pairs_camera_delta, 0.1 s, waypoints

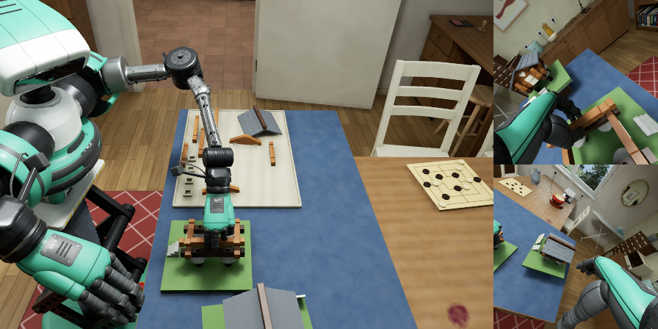R -218 190 564, -2 76 64, 99 10 -9, 96, tips 15 -12 123, 21 106 124, 4 106 125, -13 107 122, -28 104 102. L -88 199 996, -3 76 64, -4 -64 76, 11, tips 16 -33 124, 25 -59 125, 7 -59 125, -10 -43 56, -22 -41 51. Base. Camera 915, 3 -76 -64

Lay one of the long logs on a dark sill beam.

R: position x=+0 y=-1 z=+0 rotation rx=+0.0 ry=-0.1 rz=+0.2 | L: position x=+0 y=+6 z=+4 rotation rx=-0.3 ry=+0.1 rz=-0.3 grip=-11 thumb thumb_x=+2 thumb_y=-18 thumb_z=-6 index index_x=-3 index_y=+10 index_z=-4 middle middle_x=-1 middle_y=+9 middle_z=-4 ring ring_x=+0 ring_y=+0 ring_z=+0 little little_x=+1 little_y=+0 little_z=+1 | base forward=+0 left=-1 turn_left=+0.0
